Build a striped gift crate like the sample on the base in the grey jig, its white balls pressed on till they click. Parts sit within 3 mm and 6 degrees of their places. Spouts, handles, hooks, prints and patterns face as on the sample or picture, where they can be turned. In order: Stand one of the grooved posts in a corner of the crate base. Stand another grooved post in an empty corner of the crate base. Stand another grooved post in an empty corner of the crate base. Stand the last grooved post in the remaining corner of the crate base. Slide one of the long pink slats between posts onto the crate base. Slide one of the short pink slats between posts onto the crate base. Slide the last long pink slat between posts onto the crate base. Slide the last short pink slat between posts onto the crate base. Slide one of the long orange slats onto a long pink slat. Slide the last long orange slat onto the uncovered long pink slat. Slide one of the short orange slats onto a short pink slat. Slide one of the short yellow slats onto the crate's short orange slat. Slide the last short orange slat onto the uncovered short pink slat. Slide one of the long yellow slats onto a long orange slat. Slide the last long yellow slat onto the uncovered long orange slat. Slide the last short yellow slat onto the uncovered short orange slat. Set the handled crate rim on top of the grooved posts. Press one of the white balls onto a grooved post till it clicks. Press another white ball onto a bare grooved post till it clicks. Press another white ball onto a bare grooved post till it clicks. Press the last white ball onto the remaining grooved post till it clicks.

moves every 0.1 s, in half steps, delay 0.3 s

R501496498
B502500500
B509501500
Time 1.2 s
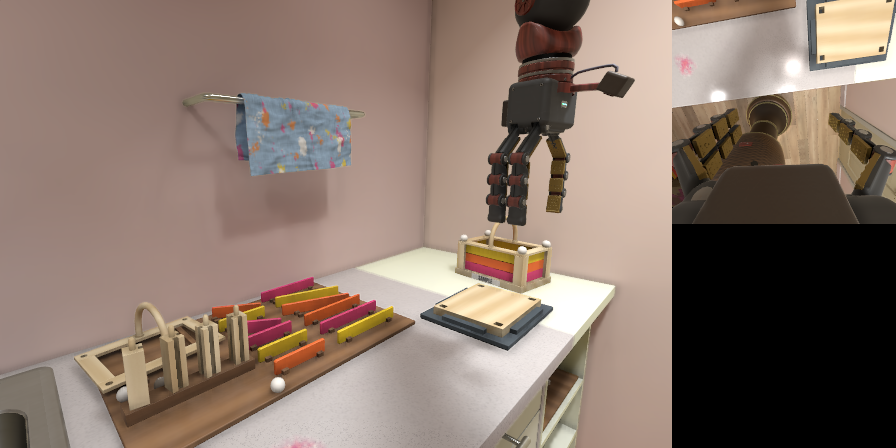C510 R567518371500600500580500560132e586392285

B518501500
B525502500
R496502502 B531502500
B536503500
R501496496 B538503500
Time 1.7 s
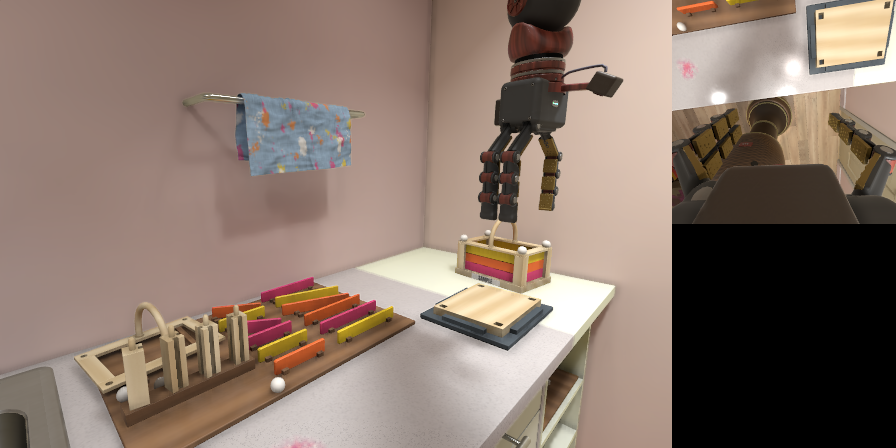C510 R564517374500600500580500560132e584392288

B536503500
B533502500
B528502500
B520501500
B511501500
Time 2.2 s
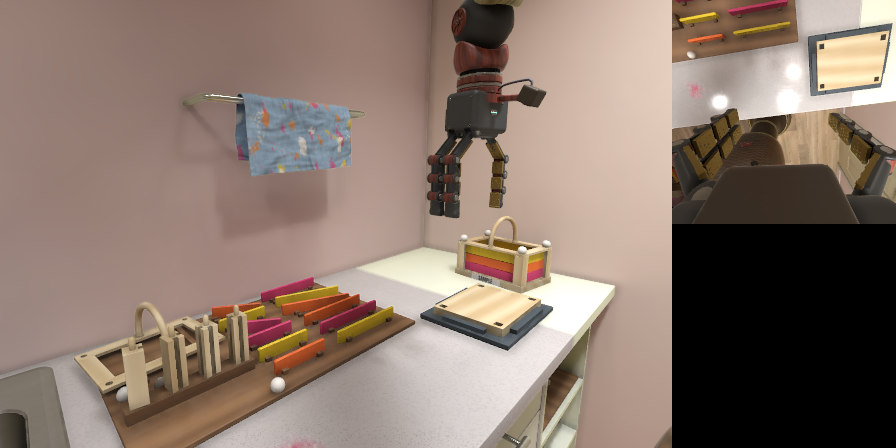C510 R551518388500600499580500560132e572392301

hold
hold
hold
hold
hold
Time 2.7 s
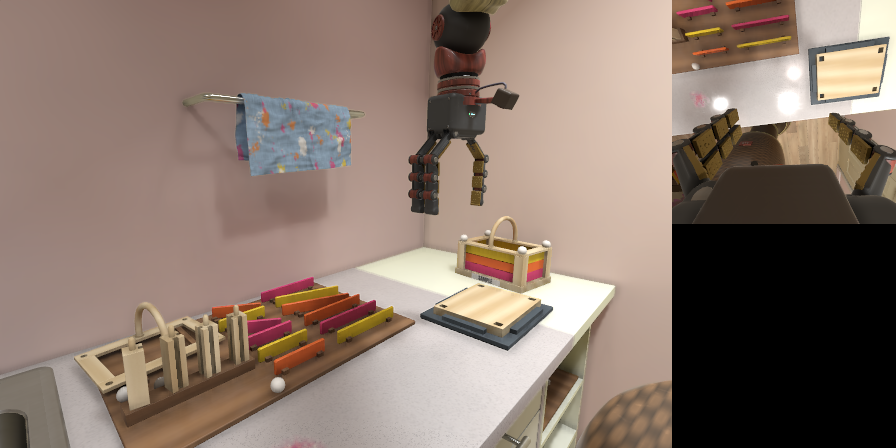C510 R546518393500600500580500560132e566391307

R496500499500502500460
R486502495500508500460
R470506490500516500460
R448512489500524500500
R430518488502532501460
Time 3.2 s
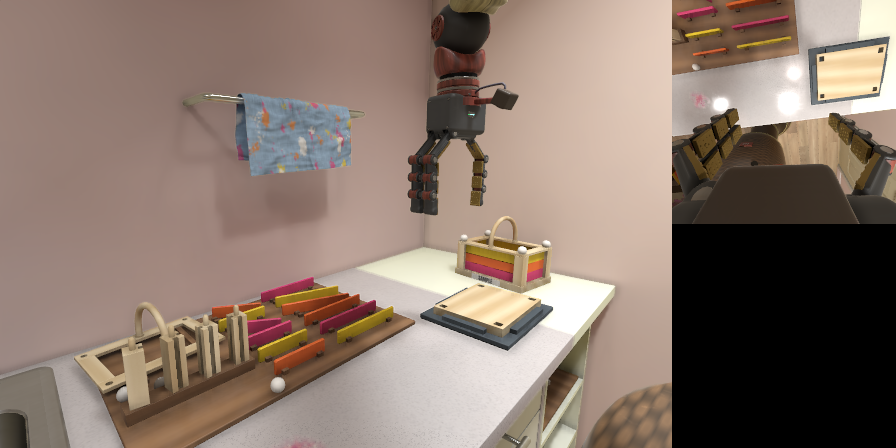C510 R546518394500600500580500560132e566392308

R420522488502536501460
R418524486500538500460
R418524486500538500460
R420524488500538503460
R420522488500538503460
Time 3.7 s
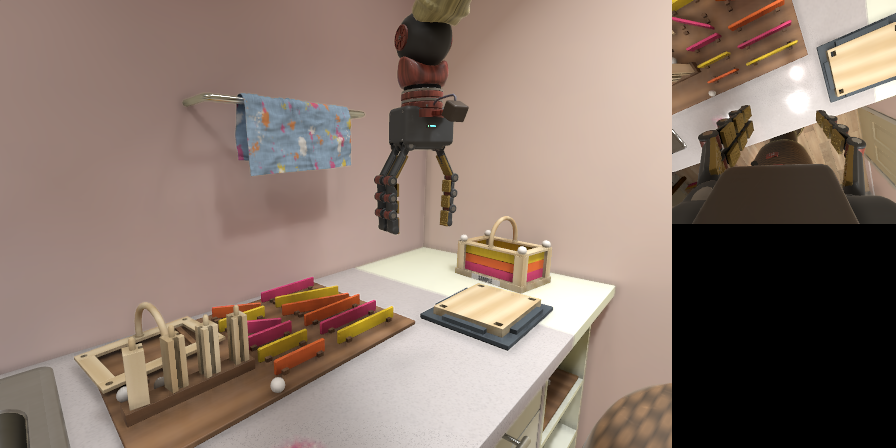C510 R529523391501600500593500536097e561393311

R420524488500538503464
R418522489500538503500
R420524488500538503500
R420524488502540501500
R421524486502540501500
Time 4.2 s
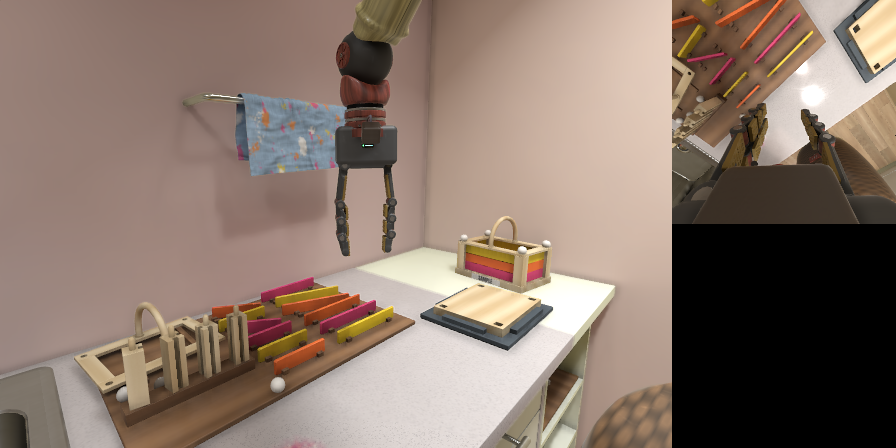C510 R510529389501600500600499505055e551397316

R420522488500538503500
R421522489500538503500
R421524489499538502500
R421524489500538503500
R421524489500538503500
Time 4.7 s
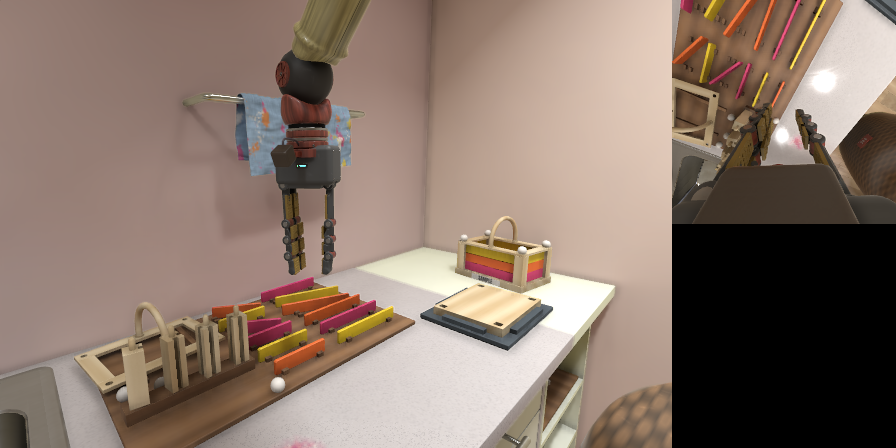C510 R488536386501600500595499469038e539402321

R426522490500538503500
R433520490500534503500
R446514492500528503500
R465508494500518503500
R481504496500510503500
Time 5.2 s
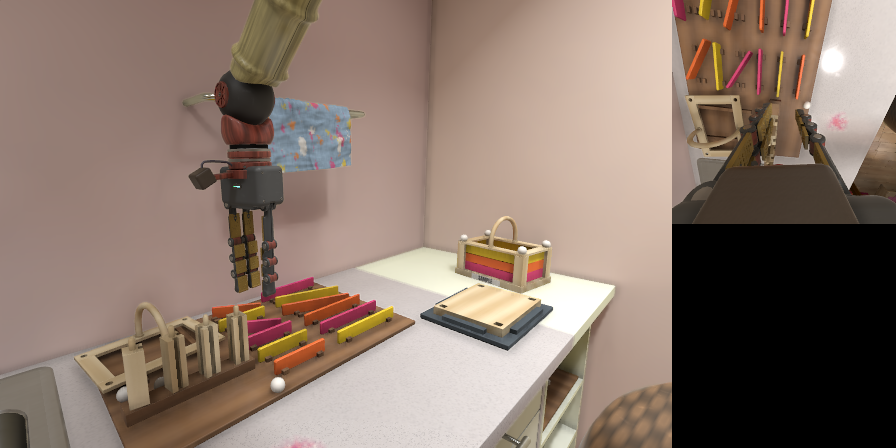C510 R464544383501600500577499436038e526410325

R492500497500506500500
R498498499500504500500
hold
hold
hold
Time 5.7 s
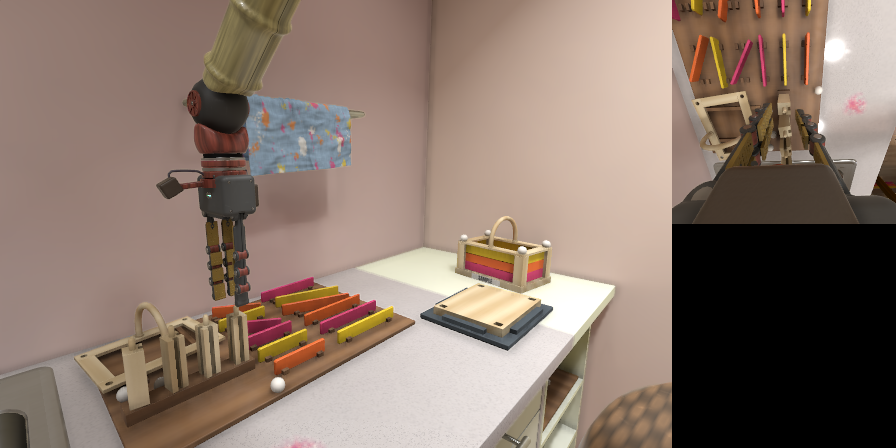C510 R457546381501600500568499426038e520414326

R503498500
R504504501
R507514500500498503500
R507530500
R506542499500498500475
R503540500
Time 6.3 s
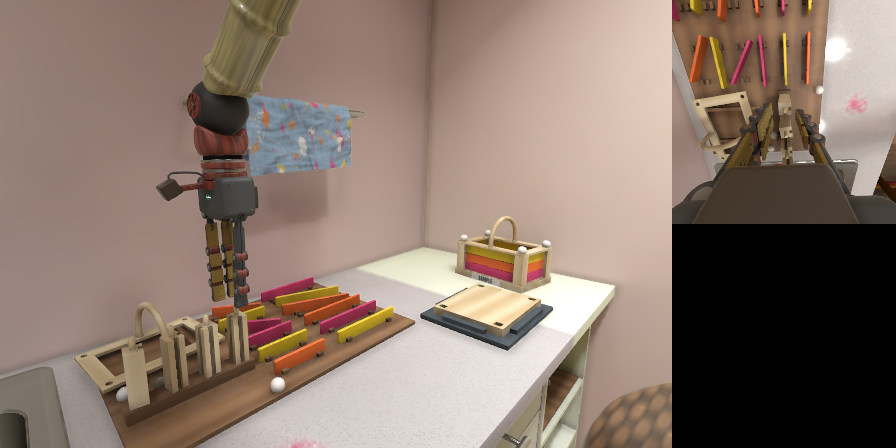C510 R456547382500600500568500426038e520414326

R501528498
R504512498
R504500498
hold
hold
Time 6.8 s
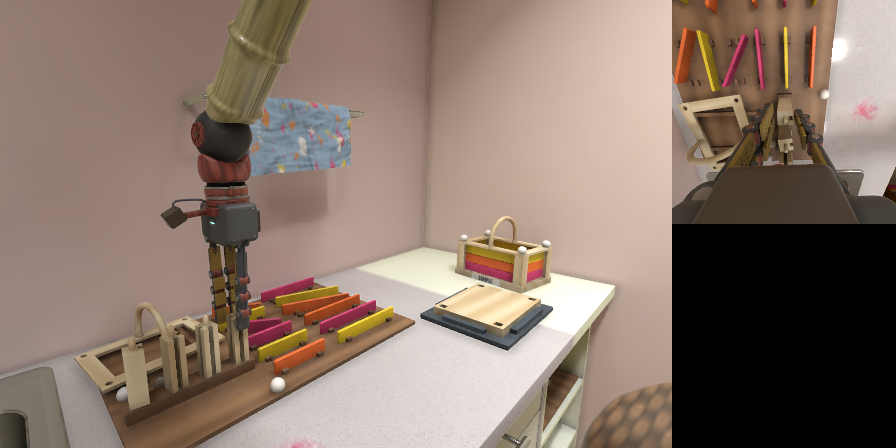C510 R457557382500600500569500427030e517419329

hold
R503482500
R506464499
R514442505
R524432511
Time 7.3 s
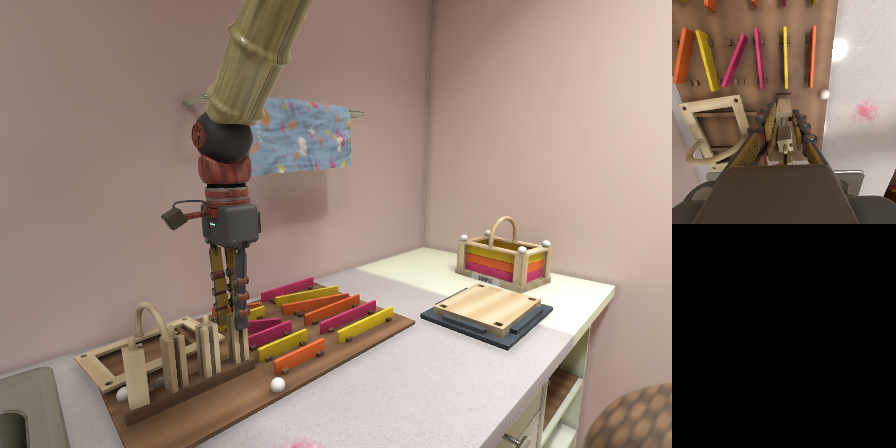C510 R457557382500600500569500427023e517419329

R547430527
R570438540
R587452550
R594464555500502500500
R598474555
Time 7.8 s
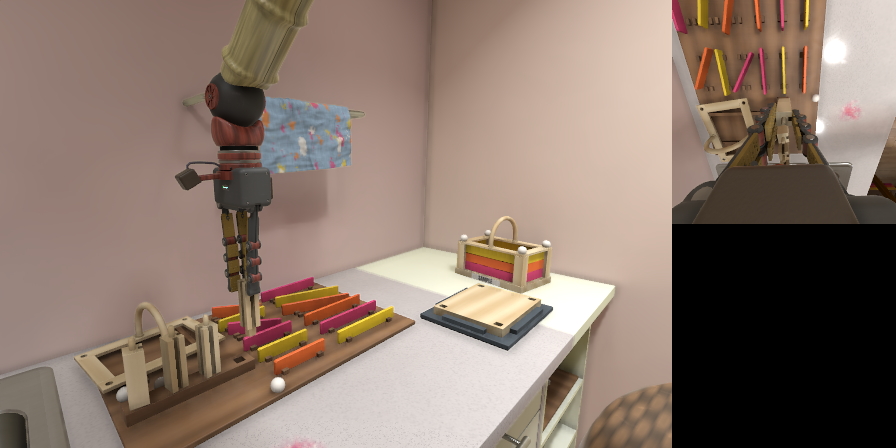C510 R464542386500600500569500427023e524412326

R598480555
R598488555
R600492557
R602496558
R600498557
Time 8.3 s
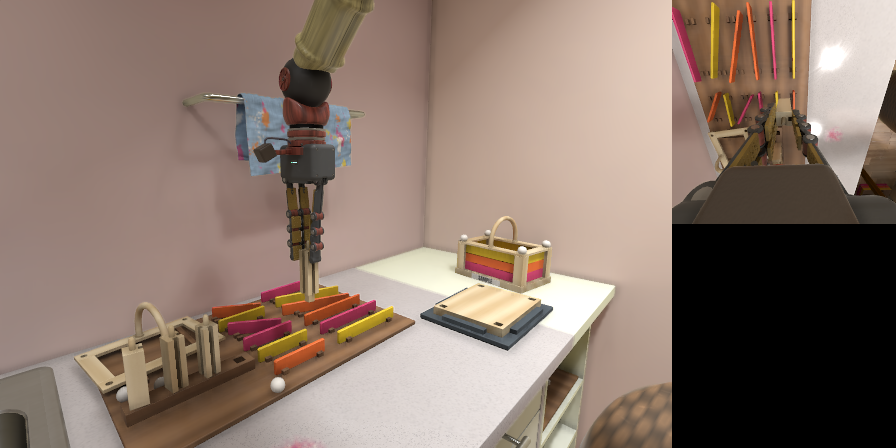C510 R488535400499600500568501427023e537406328

R600502557
R600504557501502498500
R600506557
R598508555
R597512554
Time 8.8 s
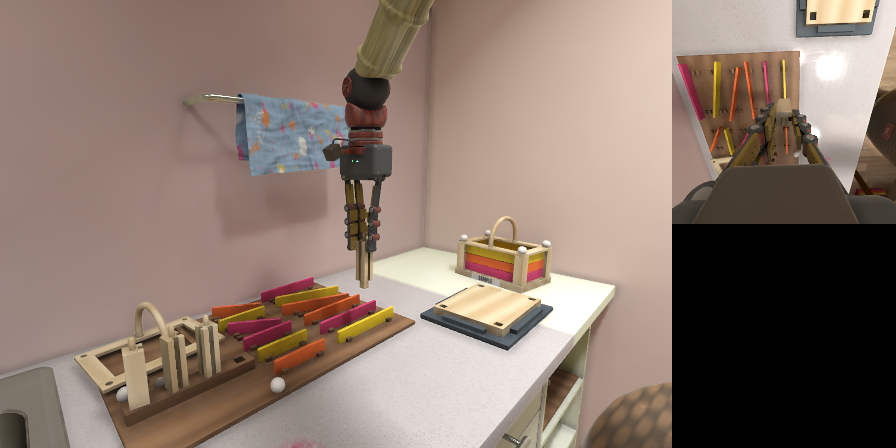C510 R514535415499600500568501427023e548407335

R597512554
R598514553
R597514554
R595516553
R595518553503502500500
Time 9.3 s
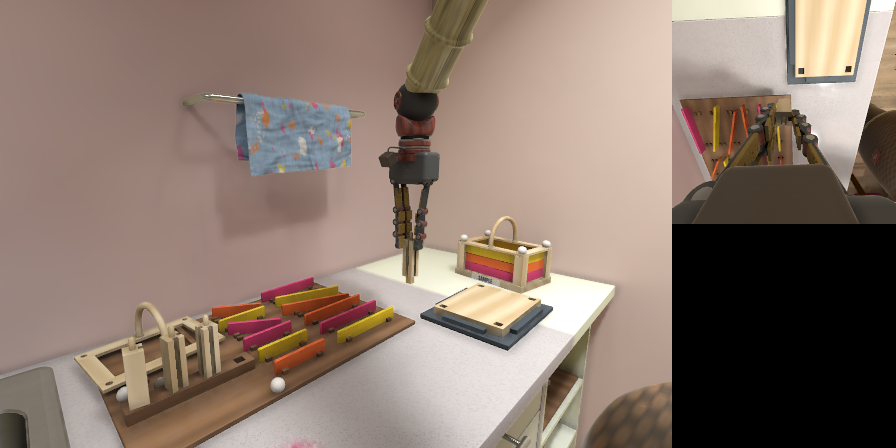C510 R539539431499600499567501426023e558411344

R595518553
R594520552
R592520553
R591522552
R584520548
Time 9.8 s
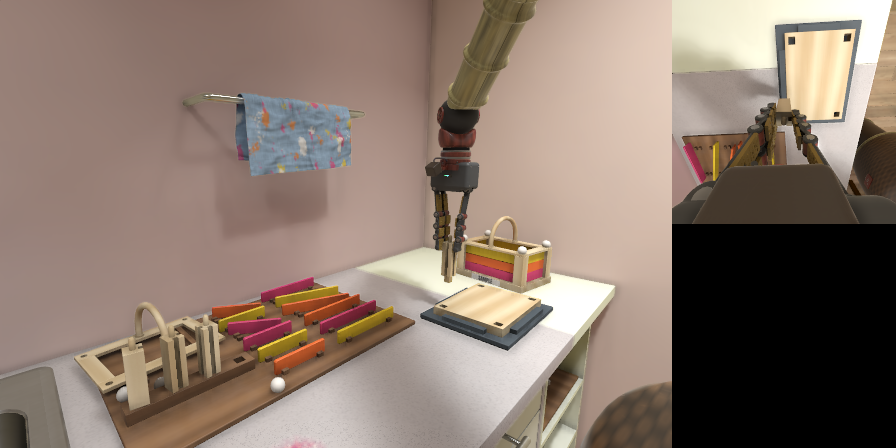C510 R565544446498600500567501426023e569418355

R575518540
R554512528
R532506514
R514500505
R506496502
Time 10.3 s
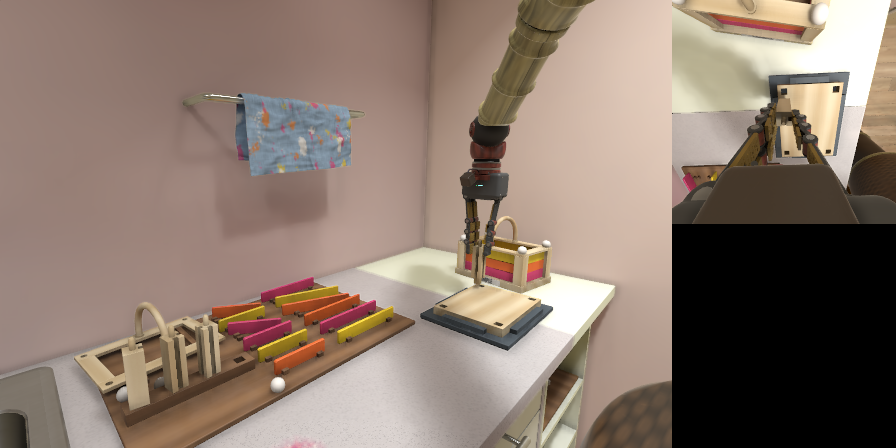C510 R586550458498600500567501426023e580430366

R503498500501500498500
hold
hold
hold
hold
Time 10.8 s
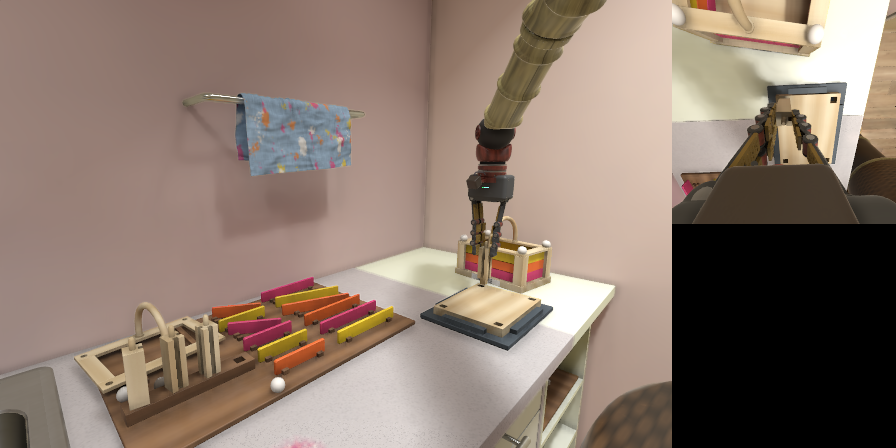C510 R591551461499600501567501426023e582432368

hold
R498494496
R498492493
R498492493
hold
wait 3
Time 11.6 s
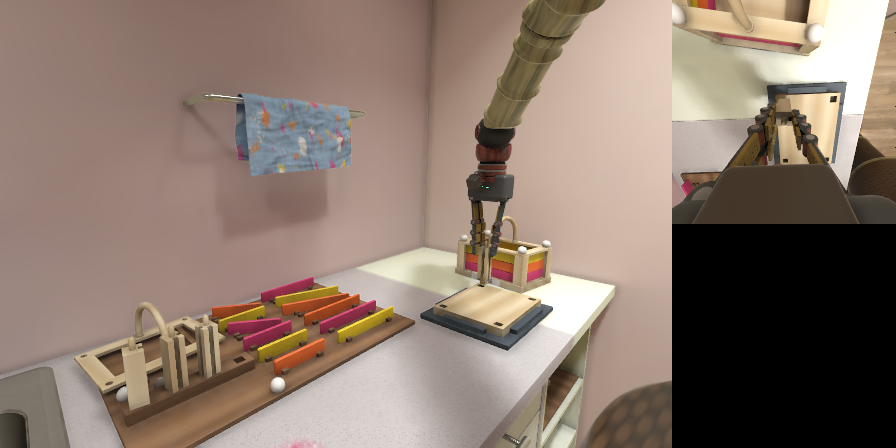C510 R590551460499600501567501426023e582432367

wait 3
R497498498
R494502501
R493506502
R494508501
R498508496
R499508494
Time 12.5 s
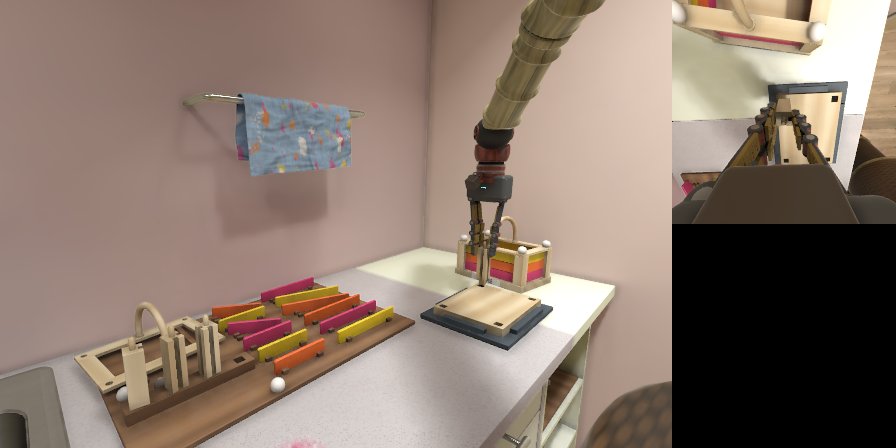C510 R589552461499600501567501426023e582432368

R500510493
R500514493
R500514493
hold
hold
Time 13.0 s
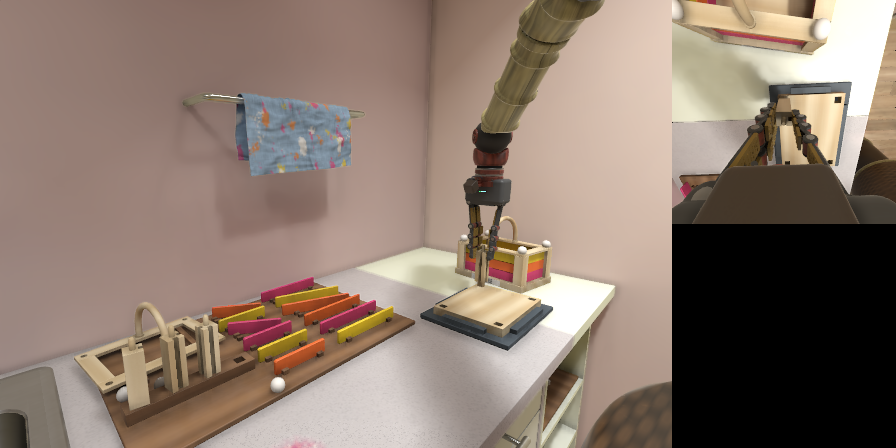C510 R589554461499600502567502426023e581433368

R500518493497500500500
R500526493
R500534490497500500500
R501540488
R501544488
R500542487
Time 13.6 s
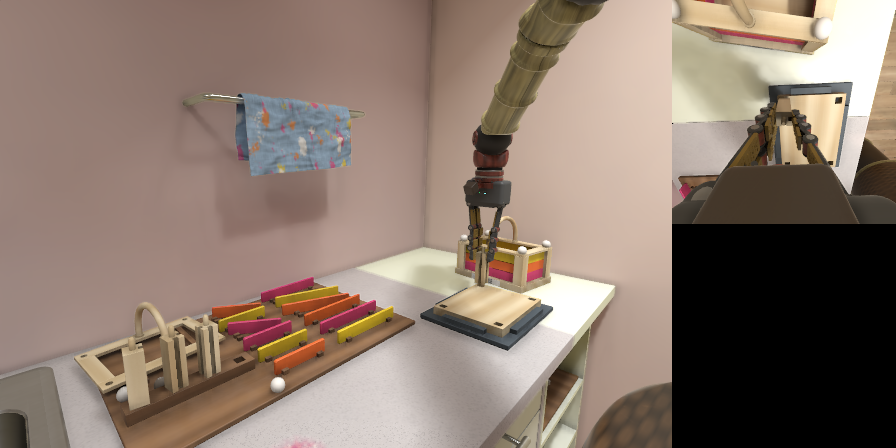C510 R589554461499600501567502426023e581435369

R500540487496500499500
hold
hold
R500526490
R499518492497500500510
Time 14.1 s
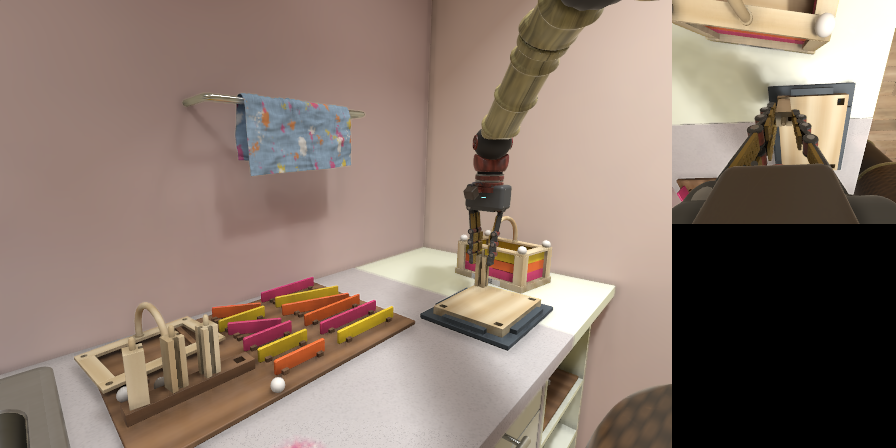C510 R589557461499600502567502425024e582436370

R499508494500500500508
R499500494
R498498496
hold
R499496494
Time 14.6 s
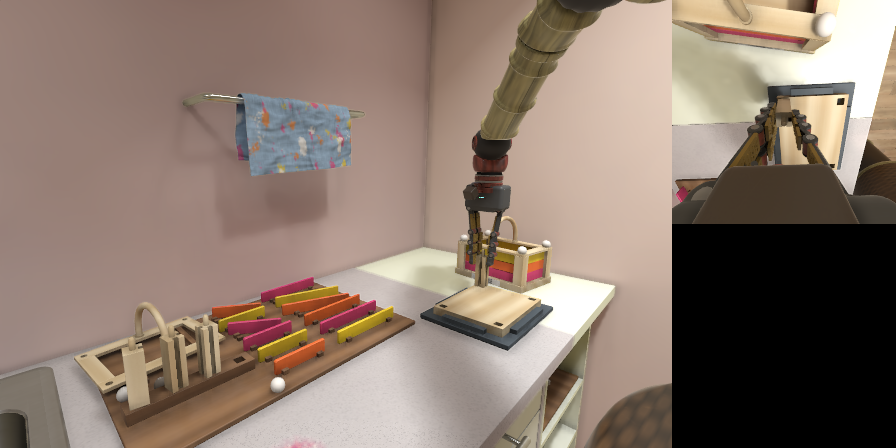C510 R589557461499600501567501425023e581436370

hold
hold
hold
hold
hold
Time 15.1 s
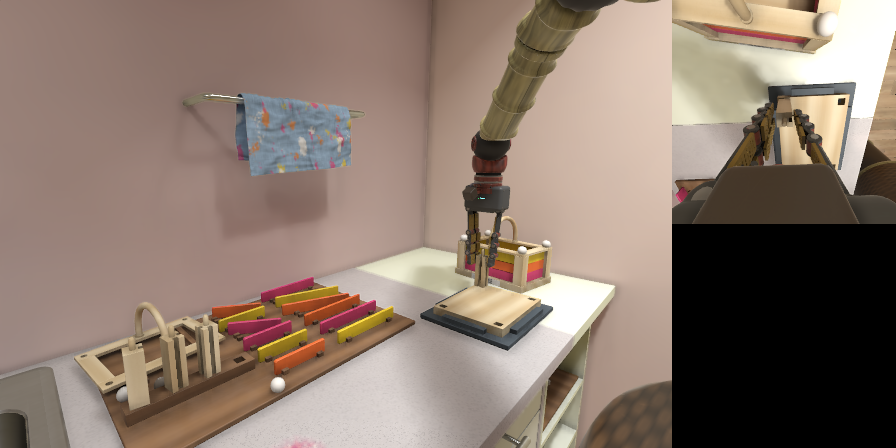C510 R589557461499600501567501425032e581435369

hold
R500494497
R501482496
R498464496
R492444491
R481432486500500500507
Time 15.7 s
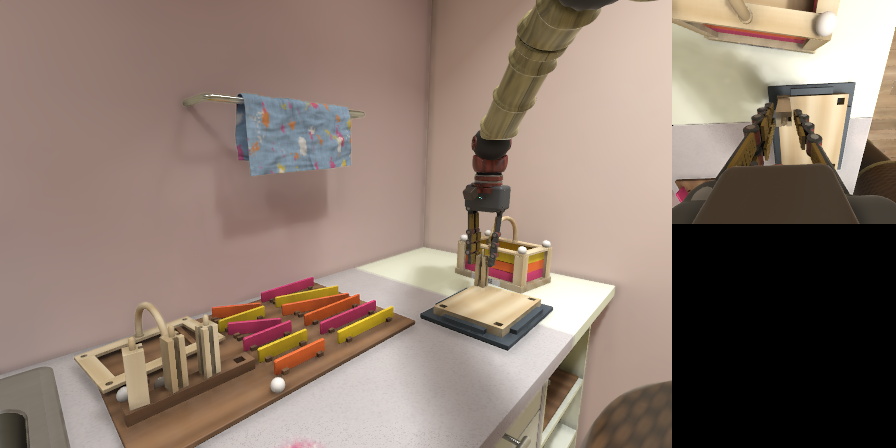C510 R589557461499600501567501425032e581435369

R460432473500498500500
R440440460
R419454448500498500500
R411464442500498500500
R405474440498496499500
